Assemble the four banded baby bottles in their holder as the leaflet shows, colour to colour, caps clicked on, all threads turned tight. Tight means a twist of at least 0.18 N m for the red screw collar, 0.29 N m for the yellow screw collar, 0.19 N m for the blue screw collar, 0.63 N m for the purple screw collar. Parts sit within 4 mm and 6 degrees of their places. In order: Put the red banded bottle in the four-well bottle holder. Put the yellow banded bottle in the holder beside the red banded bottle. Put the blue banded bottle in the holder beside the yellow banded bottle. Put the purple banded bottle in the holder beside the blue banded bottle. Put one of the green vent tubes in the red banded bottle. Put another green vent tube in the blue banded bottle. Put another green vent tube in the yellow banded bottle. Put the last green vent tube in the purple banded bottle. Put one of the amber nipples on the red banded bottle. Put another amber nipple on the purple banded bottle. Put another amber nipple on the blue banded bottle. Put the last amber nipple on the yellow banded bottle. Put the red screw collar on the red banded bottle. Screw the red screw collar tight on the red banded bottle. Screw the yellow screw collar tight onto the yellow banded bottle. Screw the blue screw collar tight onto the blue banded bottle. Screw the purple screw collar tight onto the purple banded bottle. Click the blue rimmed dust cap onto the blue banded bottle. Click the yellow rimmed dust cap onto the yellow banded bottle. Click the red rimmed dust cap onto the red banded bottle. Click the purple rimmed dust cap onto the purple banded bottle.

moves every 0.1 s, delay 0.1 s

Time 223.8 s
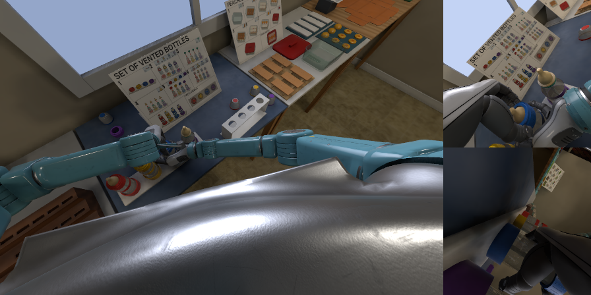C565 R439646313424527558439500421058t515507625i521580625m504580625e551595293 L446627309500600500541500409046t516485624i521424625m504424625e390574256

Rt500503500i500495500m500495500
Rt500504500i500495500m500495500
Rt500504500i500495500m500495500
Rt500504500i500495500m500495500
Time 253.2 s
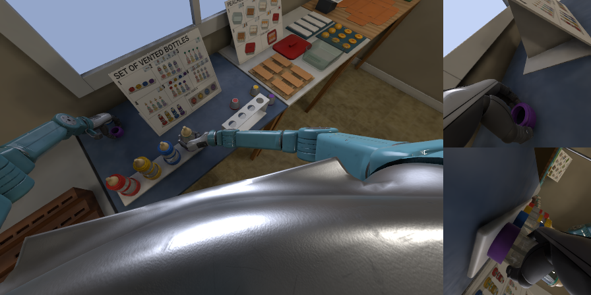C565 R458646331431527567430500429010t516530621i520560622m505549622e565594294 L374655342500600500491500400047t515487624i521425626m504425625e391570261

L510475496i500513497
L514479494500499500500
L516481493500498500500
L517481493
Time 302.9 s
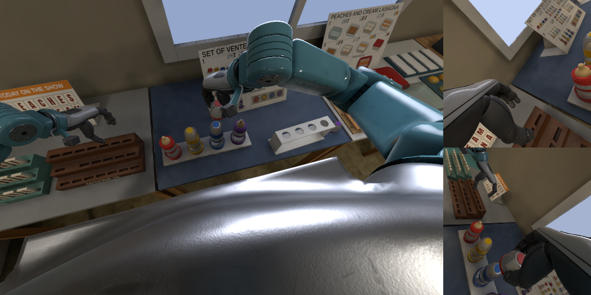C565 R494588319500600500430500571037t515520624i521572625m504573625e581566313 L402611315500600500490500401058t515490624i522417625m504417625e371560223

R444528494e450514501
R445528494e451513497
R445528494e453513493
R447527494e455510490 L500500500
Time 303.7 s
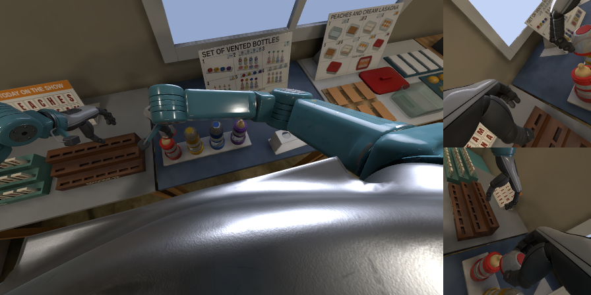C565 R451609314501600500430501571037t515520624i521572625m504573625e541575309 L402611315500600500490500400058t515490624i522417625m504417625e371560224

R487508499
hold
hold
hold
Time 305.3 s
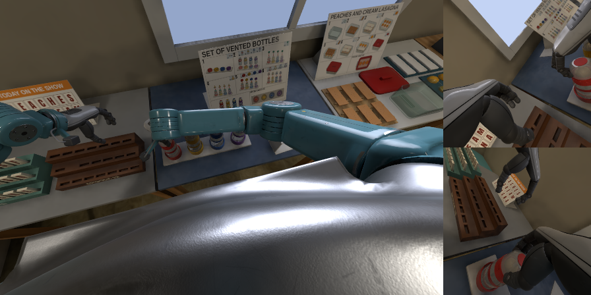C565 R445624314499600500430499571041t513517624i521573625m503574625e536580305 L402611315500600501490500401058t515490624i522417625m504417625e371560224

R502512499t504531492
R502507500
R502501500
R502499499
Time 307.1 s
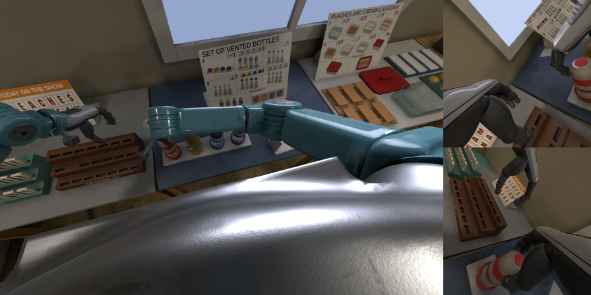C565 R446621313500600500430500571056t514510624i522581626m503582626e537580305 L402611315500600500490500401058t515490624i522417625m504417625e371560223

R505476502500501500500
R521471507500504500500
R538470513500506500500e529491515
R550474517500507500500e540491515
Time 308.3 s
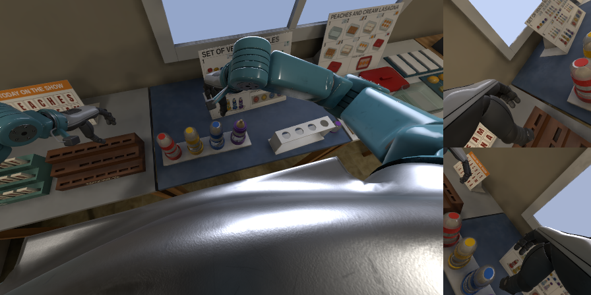C565 R499593331499600500451500587062t515508624i522585626m503585626e578570312 L402611315500600500490500401058t515490624i522417625m504417625e371560223

R556481519500509500500
R556482519500509499500
R556482519500509499500
R557483518500509500500
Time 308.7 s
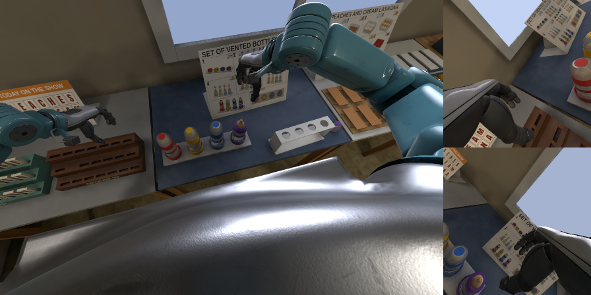C565 R523585339500600500463500593062t515508624i522585626m503585626e599562306 L402611315500600500490500401058t515490624i522417625m504417625e371560223

R558487517499509500500
R559495515500509500500
R559505513500509499500
R558515509500509499500
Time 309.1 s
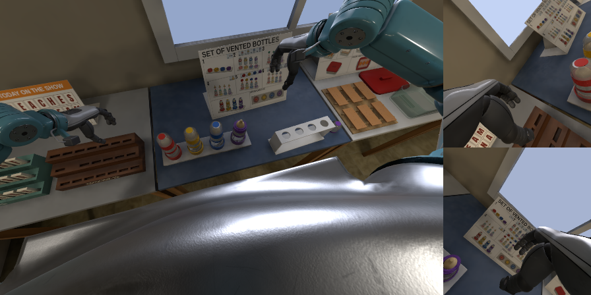C565 R547582346499600500475500597062t515508624i522585626m503585626e617551293 L402611315500600500490500401058t515490624i522417625m504417625e371560223

R556524506500510500500
R554530503500510500500
R552534501500509500500m501500500
R551535501500509500500
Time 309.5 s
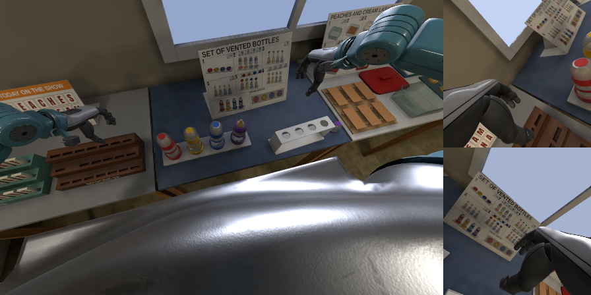C565 R571592348500600500489500599062t515508624i522585626m504585626e628538277 L402611315500600500490500401058t515490624i522417625m504417625e371560224

R551535501500509500500
R551535501500509500500t500501500
R551536501500508500500
R551536501500508500500
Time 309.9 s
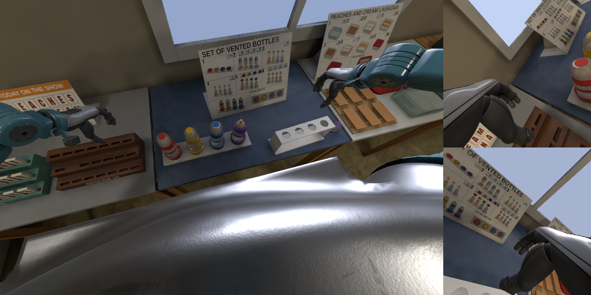C565 R593607348499600500502500600062t515508624i522585626m504585626e631528270 L402611315500600500490500401058t515490624i522417625m504417625e371560223

R551535501500508499500
R551535501500508499500
R551535501500508500500
R550536501501508500500
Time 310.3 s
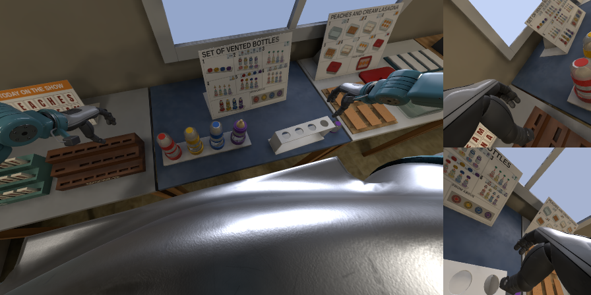C565 R615622349500600499513501599062t515508624i522585626m504585626e631529270 L402611315500600500490500401058t515490624i522417625m504417625e371560224

R548536501501508499500
R541535501500507499500
R533532501500505500500
R521529501500504500500
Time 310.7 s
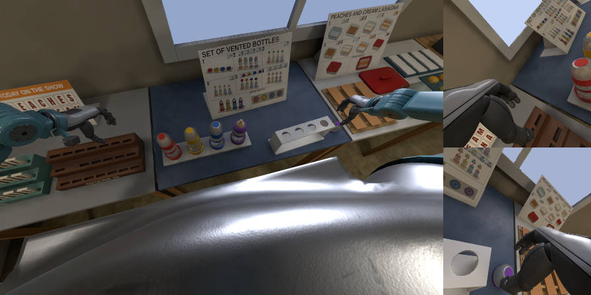C565 R633637349500600500523500597061t515508624i522585626m504585626e630538272 L402611315500600500490500401058t515490624i522417625m504417625e371560223

R511524501
R504514501500501499500
hold
hold
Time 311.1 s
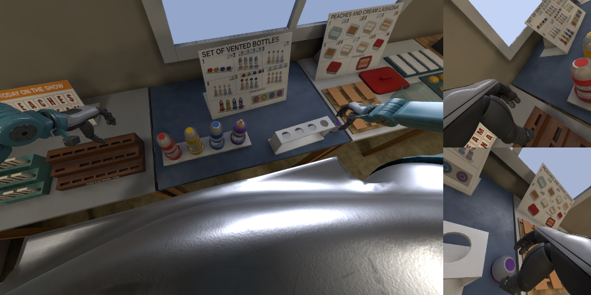C565 R638645349500600500526500597061t515508624i522585626m504585626e628546274 L402611315500600500490500401058t515490624i522417625m504417625e371560223

hold
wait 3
R501499501
hold
hold
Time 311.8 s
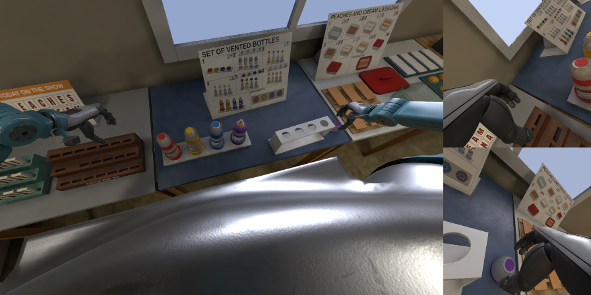C565 R638645349500600500526500597061t515508624i522585626m504585626e628547275 L402611315500600500490500401058t515490624i522417625m504417625e371560224

hold
R500513500
R500524500
R500527500
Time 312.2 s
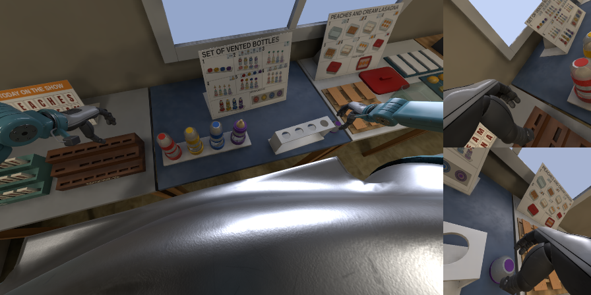C565 R638647350500600500526500596061t515508624i522585626m504585626e628548275 L402611315500600500490500401058t515490624i522417625m504417625e371560224

R500521500
R500512500
hold
hold
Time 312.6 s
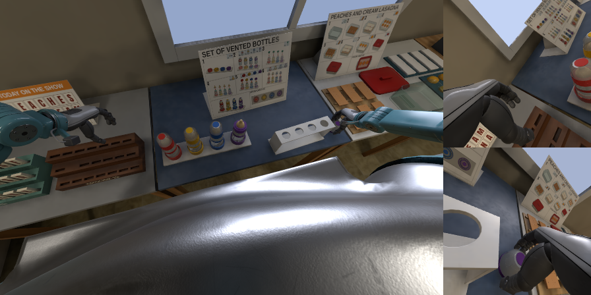C565 R638656349500600500526500597061t515508624i522585626m504585626e625556277 L402611315500600500490500401058t515490624i522417625m504417625e371560223

hold
Rt500505500i499495500m500495500
hold
Rt500505500i500495500m500495500
Rt500504500i500495500m500495500
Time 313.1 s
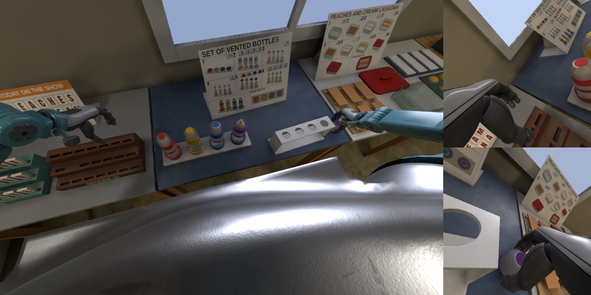C565 R638656349500600500526500596053t515512624i521581626m504581626e625556277 L402611315500600500490500401058t515490624i522417625m504417625e371560223

Rt500504500i500495500m500495500
Rt500504500i500495500m500494500
Rt500499500i500499500m500498500
Rt501510499i500494499m500497499
Rt502522496i500487497m500494498
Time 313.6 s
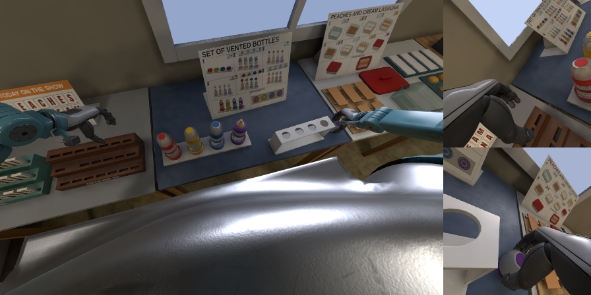C565 R638656349500600500526500596047t515514624i521576626m504576626e625556277 L402611315500600500490500401058t515490624i522417625m504417625e371560224

Rt502530493i499482496m500491497
R499491500
R499474500t502529493i499480495m500489497
R495458499
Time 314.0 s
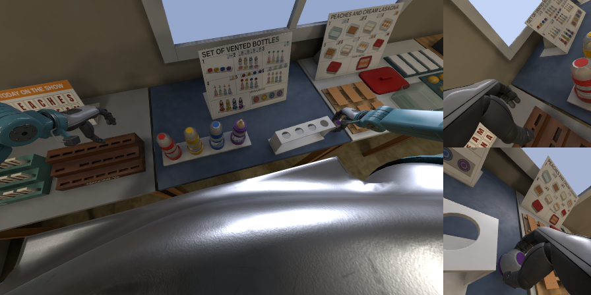C565 R638653349500600500526500596040t515519624i521574625m504574625e625555276 L402611315500600500490500401058t515490624i522417625m504417625e371560223

R487448498
R474448496500497500500
R460456494500492500500
R449468492500487501500e504475489
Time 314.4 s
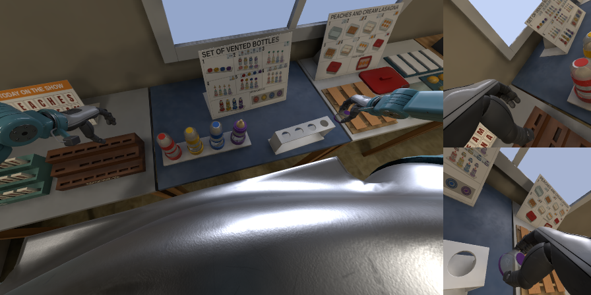C565 R630632349501600500523499597039t515519624i521573625m504573625e630537272 L402611315500600500490500401058t515490624i522417625m504417625e371560224

R442479491499483501500e501486493
R439485491499480501500e501494496
R439489490499478500500e500499500
R438488492500478501500e499502502
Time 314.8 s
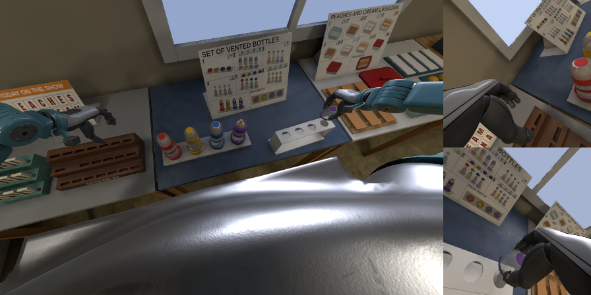C565 R606623345500600500498500600039t515519624i521573625m504573625e631530269 L402611315500600500490500401058t515490624i522417625m504417625e371560224

R438488491500478501500
R439489491500477501500
R439487492500477500500
R439488491500477500500
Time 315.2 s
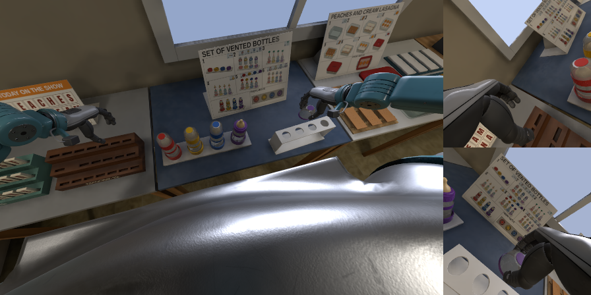C565 R580618341500600500466500594039t515519624i521573625m504573625e631532271 L402610315500600500490500401058t515490624i522417625m504417625e371560223

R439488491500477501500
R439488492500477501500
R438488492500478500500
R439488492500479500500
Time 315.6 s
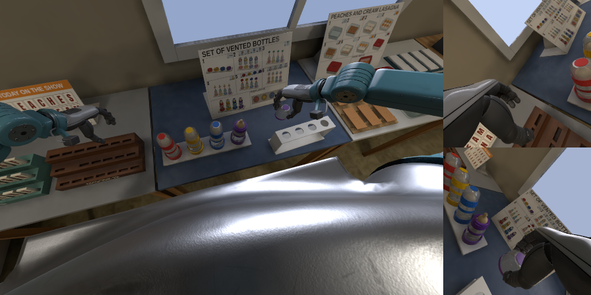C565 R554613337500600500437500577039t515519624i521573625m504573625e628543277 L402610315500600500490500400058t515490624i522417625m504417625e371560223

R439488491500479500500e474534530
R443491492500481501500e470529531
R449495493500485501500
R460503494499490500500
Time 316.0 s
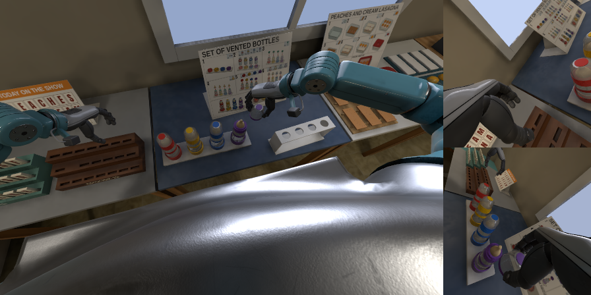C565 R529609334500600500417500556039t515519624i521573625m504573625e617558289 L402611315500600500490500400058t515490624i522417625m504417625e371560224

R473510496500495500500
R485511498
R494506499
hold
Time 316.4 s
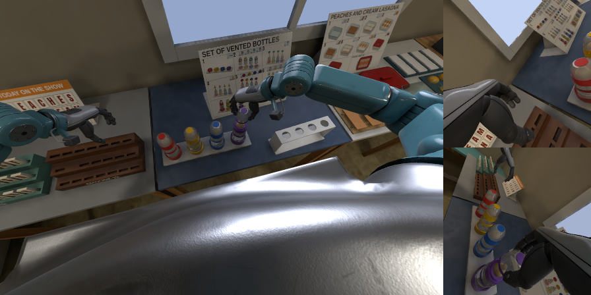C565 R519612332500600500414500550039t515519624i521573625m504573625e608566296 L402611315500600500490500401058t515490624i522417625m504417625e371560224

hold
hold
R500509500
R500517500
R500521500
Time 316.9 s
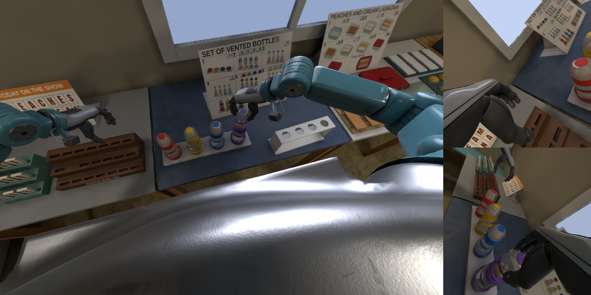C565 R519613332500600500414500550039t515519624i521573625m504573625e608567295 L402611315500600500490500401058t515490624i522417625m504417625e371560223

R500519501
R500516500
R500512500
R500510500
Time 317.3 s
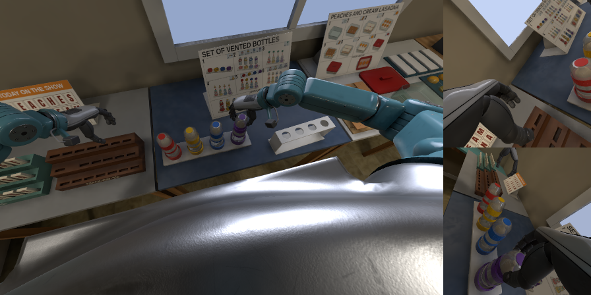C565 R519621332500600500414500550040t515518624i521573625m504574625e607570294 L402611315500600500490500401058t515490624i522417625m504417625e371560223

R500510500
R500510500
R501512500
R502513500
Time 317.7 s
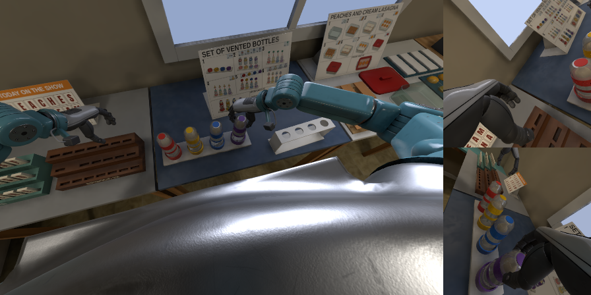C565 R518624333499600501414499550042t514516624i522573625m504574625e606571294 L402611315500600501490501401058t515490624i522417625m504417625e371560224

hold
R502507499
R502502499
R501500500
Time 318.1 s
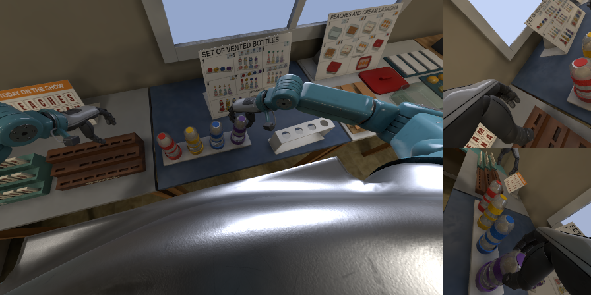C565 R518624333500600501414499550043t514516624i522573625m503574625e607571294 L402611315500600501490501401058t515490624i522417625m504417625e371560224

R501499500
hold
hold
hold
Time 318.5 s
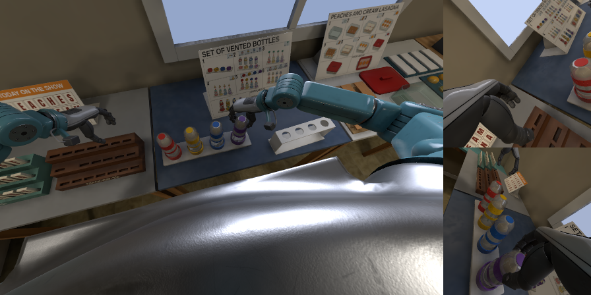C565 R519623332500600500414500550043t514516624i522574625m503574625e607571293 L402611315500600500490500401058t515490624i522417625m504417625e371560224

R500499500t501516498i499491499m501495499
R500498500t500501500i500499500m500499500
Rt500499500i500501500m500501500
R500498500t500499500i500501500m500502500
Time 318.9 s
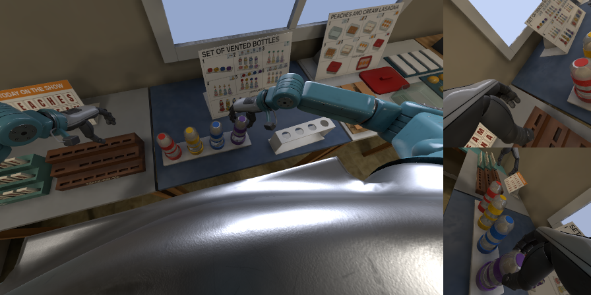C565 R519623332500600500414500550046t514514625i522575625m503574625e607571293 L402611315500600500490500401058t515490624i522417625m504417625e371560223

Rt500499500i500502500m500502500
R500498500t500498500i500502500m500503500
R500496500t501495500i500507500m500507500
R501492501t501497500i499506500
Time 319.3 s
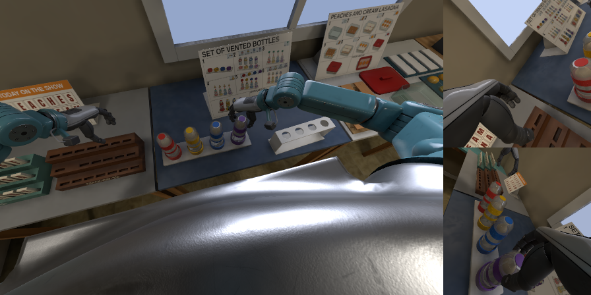C565 R519622332500600500414500550051t514512624i522577625m503578625e607570293 L402611315500600500490500401058t515490624i522417625m504417625e371560223

R501485501500501500500m501504500
R503478502500503500500
R515474510500508500500t500501500i500501500
R530473521500514500500
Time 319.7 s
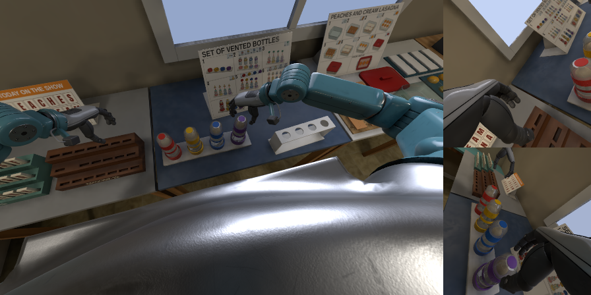C565 R520615333500600500415500553058t515509624i521583625m504583625e608568294 L402611315500600500490500401058t515490624i522417625m504417625e371560223

R541479528499518500500
R546486531499519500500
R544494529500517500500
R537500525501515500500
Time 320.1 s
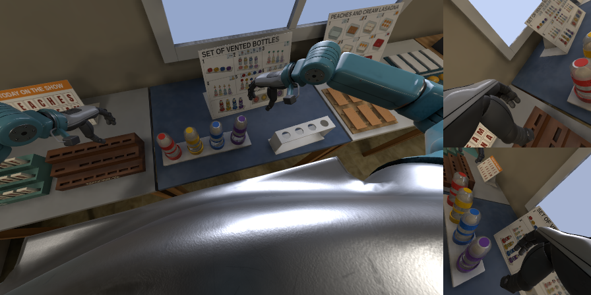C565 R537607345500600499432500573058t515510624i521583625m504583625e615559291 L402611315500600500490500401058t515490624i522417625m504417625e371560223

R526508518500511499500
R516513512500508499500
R508510505
hold
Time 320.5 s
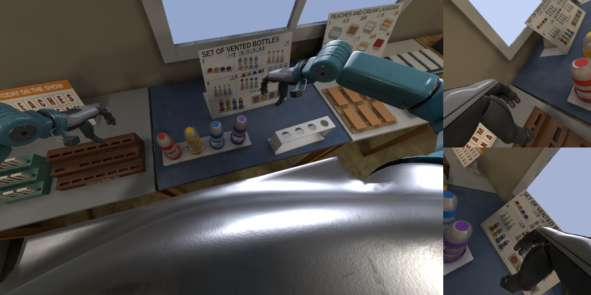C565 R547610352500600499443501582058t515510624i521583625m504583625e619557288 L402611315500600500490500401058t515490624i522417625m504417625e371560223

R500500500
hold
hold
hold
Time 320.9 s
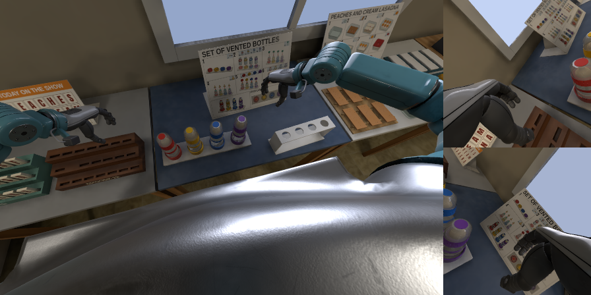C565 R548611352500600500443500582058t515510624i521583625m504583625e619557288 L402611315500600500490500401058t515490624i522417625m504417625e371560223

R500500500
hold
hold
hold
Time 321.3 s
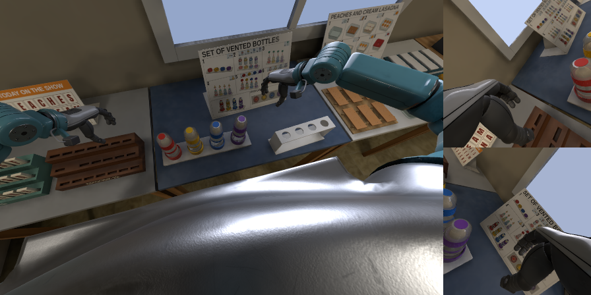C565 R547611352500600500443500582058t515510624i521583625m504583625e619557288 L402611315500600500490500401058t515490624i522417625m504417625e371560223

done
